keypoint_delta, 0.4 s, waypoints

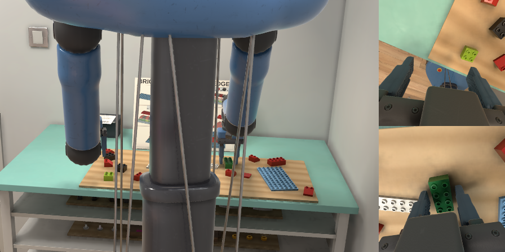R 176 736 1852, 0 100 0, 100 0 5, 46. L -317 654 1669, 0 100 0, 98 0 20, 94. Base. Camera 767, 1 31 95, 100 -4 0

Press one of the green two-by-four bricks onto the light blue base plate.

R500504500540499502460499498 L500500500
